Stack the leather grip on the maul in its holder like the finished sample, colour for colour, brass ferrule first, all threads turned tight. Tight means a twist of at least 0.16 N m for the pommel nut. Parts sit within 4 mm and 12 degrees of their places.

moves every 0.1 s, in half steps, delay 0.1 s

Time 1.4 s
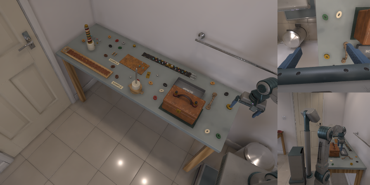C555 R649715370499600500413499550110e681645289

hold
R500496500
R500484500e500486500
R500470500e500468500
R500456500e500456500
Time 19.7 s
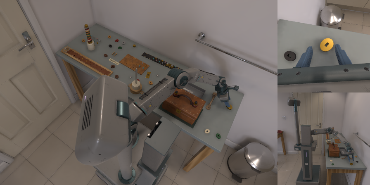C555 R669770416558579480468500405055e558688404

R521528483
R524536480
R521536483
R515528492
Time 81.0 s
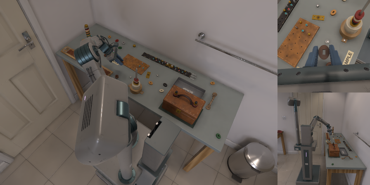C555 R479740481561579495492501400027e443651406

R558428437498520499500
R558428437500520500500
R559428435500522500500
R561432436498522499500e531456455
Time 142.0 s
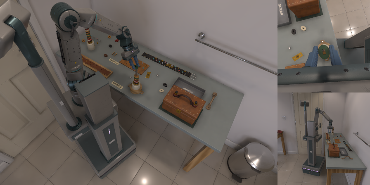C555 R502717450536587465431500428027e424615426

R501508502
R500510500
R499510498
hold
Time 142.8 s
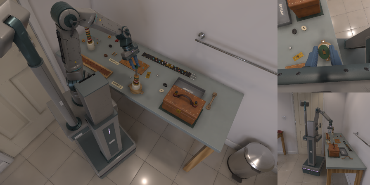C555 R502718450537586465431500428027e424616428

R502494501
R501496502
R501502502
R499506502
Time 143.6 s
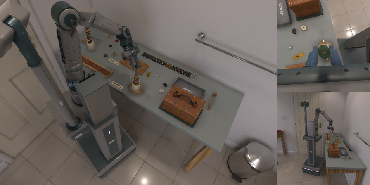C555 R503718451536587465430500428027e424616429

R499500502
R498494501
R498492501
R497496503
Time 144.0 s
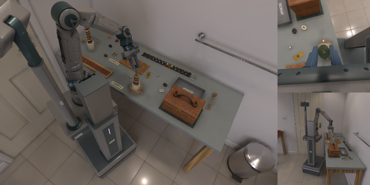C555 R503718451536587465431500428027e424616428

R499504504
R501508502
R500508500
R500508500
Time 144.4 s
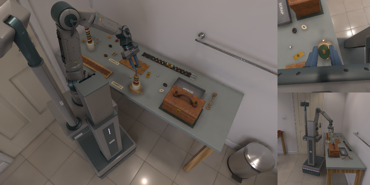C555 R502718451536587465431500428027e424616429

hold
R498508499
hold
hold
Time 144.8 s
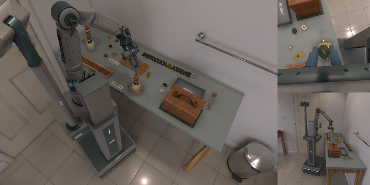C555 R502718451536586465431500428027e424616430

R500500500
R501492498
R505490495
R508490492
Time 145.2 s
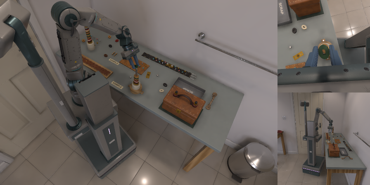C555 R502718451536587465431500428027e424616429

R511496491
R511498491
R506502493
R502504499
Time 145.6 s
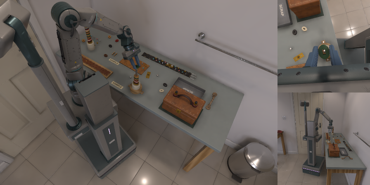C555 R504717449536587465430500428027e424616428

R499506502
R499506502
R500508500
R500510500
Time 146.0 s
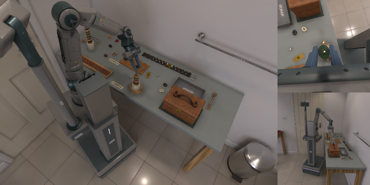C555 R504718449536587465430500428027e424616429

R500508500
hold
hold
hold
R500510500
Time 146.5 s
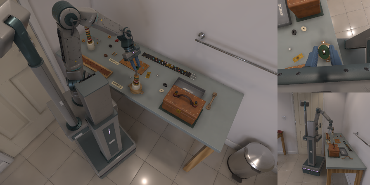C555 R504719449536587465430500428027e424616431

R500522500
R500538500
R500552500
R500564500e501522579
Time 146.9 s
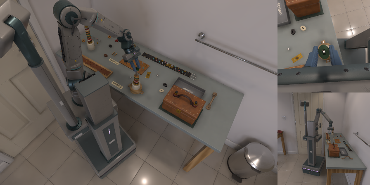C555 R504723449536587465431500428027e424617435

R500566500e505526580
R500550500e507522558
R500532500e508514533
R500514500e505506514
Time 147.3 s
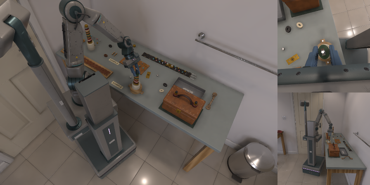C555 R504736449536587465430500428027e425622450

R500504500500500500516e501502504
Re500502500
hold
R500500500
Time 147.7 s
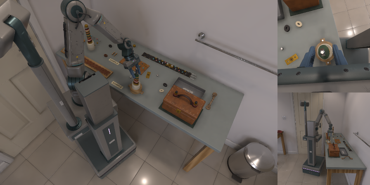C555 R504738449536587465430500428043e426623452

R498496501
R491478510
R480458520500502500508
R467452537501508498500
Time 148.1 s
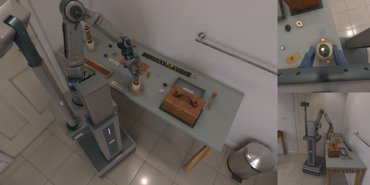C555 R503735451536587465430500428043e425622450

R454462554499514498500
R447492573497524497500
R443522582497532497500
R443538588497538497500
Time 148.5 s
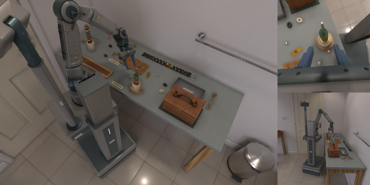C555 R494730462532586460422500438051e420620448

R441542590497538497500
R441542588496538499500
R441542588498538499500
R441540588498538499500
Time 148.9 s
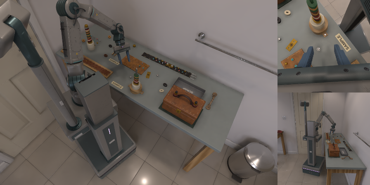C555 R481739481521584450408500461051e415631468

R439540589498538499500
R439542589496538499500
R441542590496538499500e489570565
R441542590498538499500
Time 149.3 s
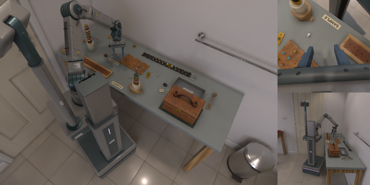C555 R469747499507582444401500487051e412644483

R440542592498538499500
R441542590498538499500
R441542590496538499500
R440542592498538501500
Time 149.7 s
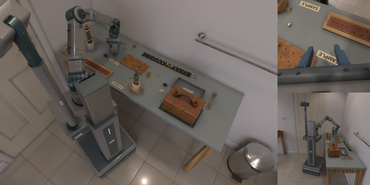C555 R456756518492581442401500514051e412658495

R440542592498536501500
R445540587498536499500
R448536577498532499500
R463526558500524500500
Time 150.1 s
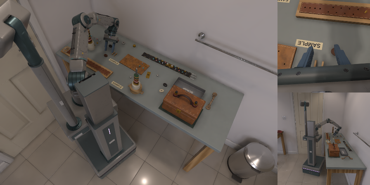C555 R444764536477579443408501539051e415674503

R477516539501516502500
R491506518
R497502505500504500500
R500500500e494504500
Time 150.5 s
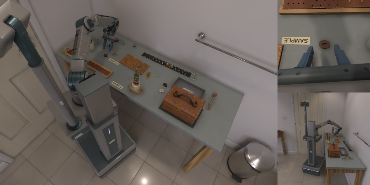C555 R440767543470579446412500548051e418682506

hold
hold
R493516488
R486534475
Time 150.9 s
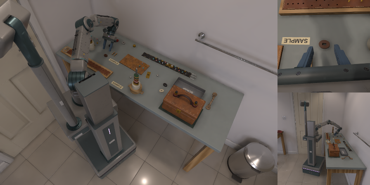C555 R440767543470579446412500548051e417682506

R482544468
R485540471
R489534480
R494524490
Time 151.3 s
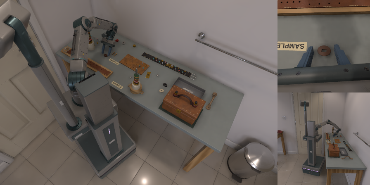C555 R436776537470578446412500548051e414682506

R499514496
R501506498502500501500
hold
R501506498501500498478
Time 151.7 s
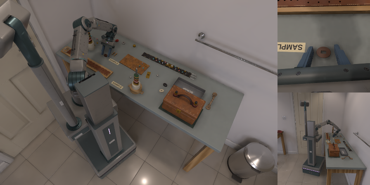C555 R436777537470579446412499548051e414683506

hold
hold
hold
hold
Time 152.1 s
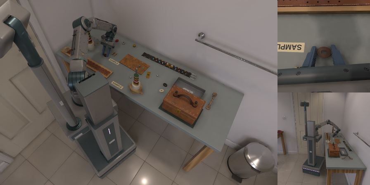C555 R435777537470579447412499548035e413682506

R503506497499500498492
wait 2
R506482502499500498490
R512456503
R522434489
R535432464500498500500
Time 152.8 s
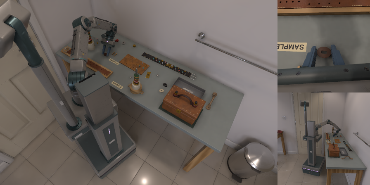C555 R436774537471579446412500548034e414680505

R548438438499498502500e500438475
R554442423498496501500
R554446417
R556446416498496499500
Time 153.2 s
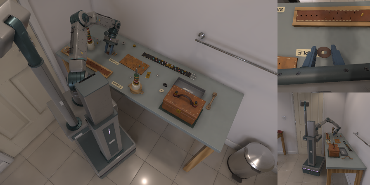C555 R445761526471579446412500547034e414668500

R556446416500496500500
R556446416
R556446416500496500500
R556446416
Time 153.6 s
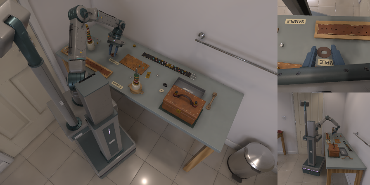C555 R456750509472579446411500545034e417655492

R555446418498496499500e514456462
R555446418e516460463
R555446418e519460462
R556446416499498502500e521460460
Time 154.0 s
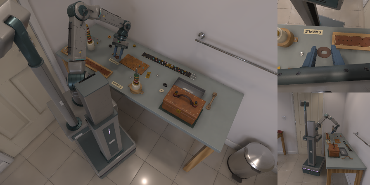C555 R468739492474579445410500543034e421645484

R556448416499496502500e522462458
R555448418498496499500
R555446418498496499500
R555446418
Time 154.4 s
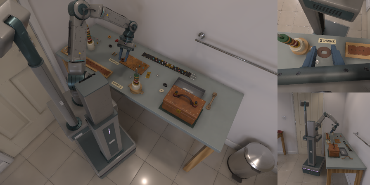C555 R479728474475579444409500541034e425636475

R554448415500498500500
R556452416500496500500
R555464418
R552478423498496499500
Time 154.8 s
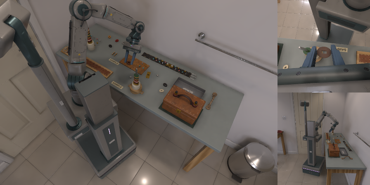C555 R491718457476579444408500539034e430630466

R541492439
R528498458e515504500
R514502479
hold
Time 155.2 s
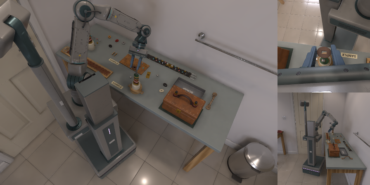C555 R500715444477579443407500538034e435629463

hold
hold
R505504514
R508506523500502500500
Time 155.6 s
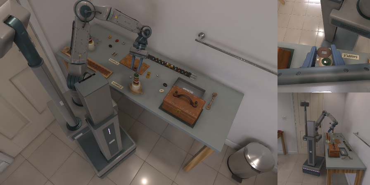C555 R500715443477579443407500538034e435630463

R509508527500504500500
R507506521500504500500
R507504514
R504502509
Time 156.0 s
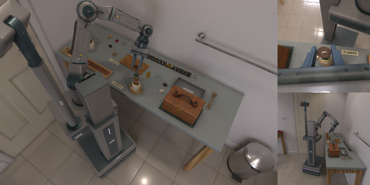C555 R502716448476579443408500540034e437632466

R501506504
R500508500
R500512500
R500512500
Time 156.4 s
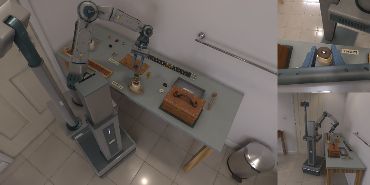C555 R502718449476579443408500540034e438633468

hold
hold
hold
R500510500
R500520500
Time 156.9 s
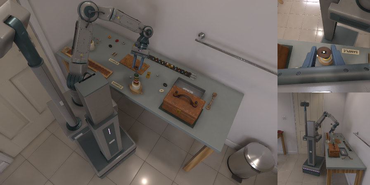C555 R502719449476579443408500540034e438634468

R500534500
R500546500
R500556500
R500558500
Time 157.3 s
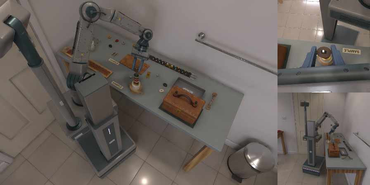C555 R502726449475579443408500540034e440636471

R500546500
R500528500
R500514500
R500504500500500500515
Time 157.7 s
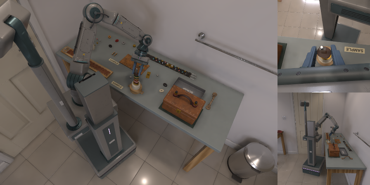C555 R502735449476579443408500540034e443640475

hold
hold
hold
R501496502
R507480514
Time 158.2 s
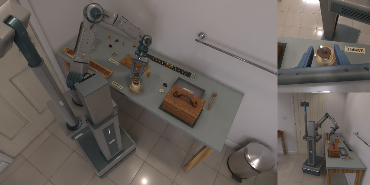C555 R502736449475579443408500540049e443640475

R510462532500502500496
R506454553500508500500
R497462572500516500500e493512517
R479488584500526500500
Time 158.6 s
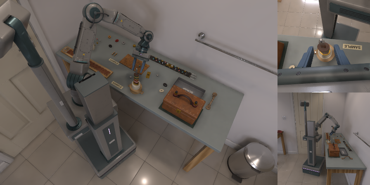C555 R504729455474579444409500542049e442640475

R463512590500534500500
R455526591500538500500
R455528591501538498500
R455530591501538498500
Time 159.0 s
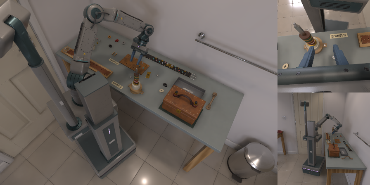C555 R498730473463579451420500560045e442646481

R455530591502538501500
R455530591502540501500e497532528
R456528592502540501500e493532527
R456528594502538499500
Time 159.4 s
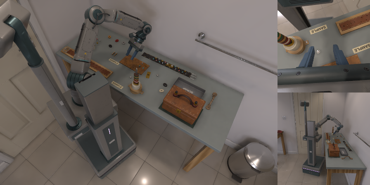C555 R488735491451579462439500580045e441652486

R456528592502538501500
R456530592500538500500
R456530592500540500500
R456528594502540499500
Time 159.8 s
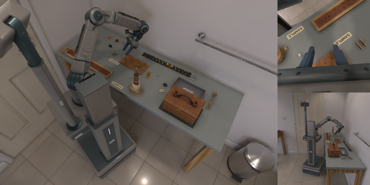C555 R480741511443579477463500593045e440658491

R458528594502540499500
R460528593502538499500e482524520
R460530593501538498500
R460530595502538499500
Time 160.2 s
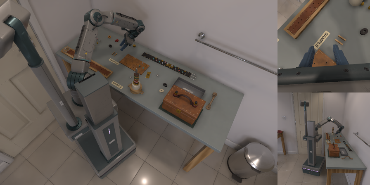C555 R471747530439579493490500599045e437662495

R460530593502540501500
R460528593502540499500
R460528593501540498500
R460528595502538499500e471524515
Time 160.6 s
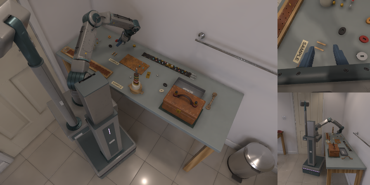C555 R463753549439579510517500598045e433667498

R462528593502538499500e471526517
R464528594502538499500e471526515
R464528594502540499500e471526515
R465530592501540498500
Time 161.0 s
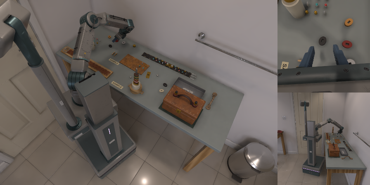C555 R455758569444579526543500590045e428672501

R465528592501538498500
R466526586502536499500
R470524579502534499500
R478518558502526499500
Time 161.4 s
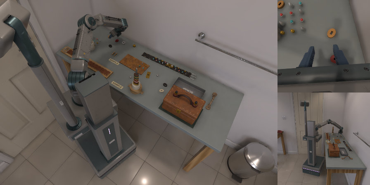C555 R447764587453579540565501576045e422678504

R488510538501516498500
R497504518501508498500
hold
hold
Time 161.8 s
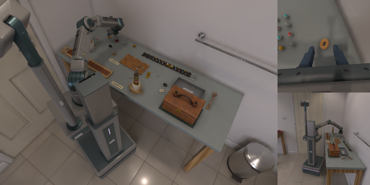C555 R444766596459579546575501566045e420682506

hold
R489518511
R479536523
R474546528
